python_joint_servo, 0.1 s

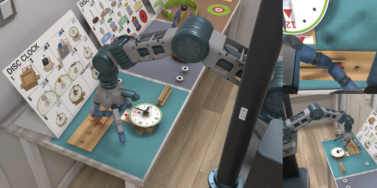R joints -51 -52 61 63 0 56 -42, 59 622 41, 0 0 -100, -81 59 0, 0, tips 0 -8 128, 123 0 139, 0 8 127, -122 0 140. Torso joints 582. Base. Camera -579 80 920, 62 40 -68, 54 -84 -1
arm.servo_j([-0.882, -0.903, 1.057, 1.104, 0.005, 0.978, -0.726])
arm.gripper.move(0.000)
arm.move_thumb(0.000, -0.008, 0.128)
arm.move_index(0.123, 0.000, 0.139)
arm.move_middle(0.000, 0.008, 0.127)
arm.move_ring(-0.122, 0.000, 0.140)
torso.move(0.582)
base.move(0.000, 0.000, 0.000)

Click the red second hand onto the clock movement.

arm.servo_j([-0.889, -0.896, 1.061, 1.095, 0.004, 0.983, -0.727])
arm.move_thumb(0.000, -0.007, 0.127)
arm.move_index(0.117, 0.000, 0.144)
arm.move_ring(-0.120, 0.000, 0.142)
